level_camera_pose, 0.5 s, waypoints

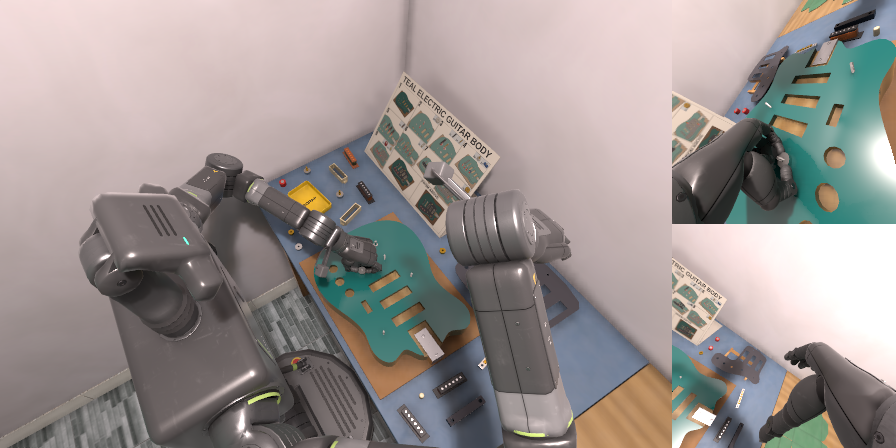R 205 550 282, 0 100 0, 86 0 51, 96, tips 15 -12 123, 21 106 124, 4 106 125, -13 107 122, -28 104 102. L -16 1021 502, -1 100 1, -100 -1 10, 7, tips 18 -30 106, 19 -62 107, 6 -44 70, -10 -40 62, -21 -39 56. Base. Camera 1890, -7 84 54, 100 9 0
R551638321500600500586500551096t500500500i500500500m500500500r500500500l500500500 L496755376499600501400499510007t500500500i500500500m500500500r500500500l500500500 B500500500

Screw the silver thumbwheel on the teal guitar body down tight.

R552638320 L497755375500600500440500580000t501492497i501511496m500500494r500499495l500499496
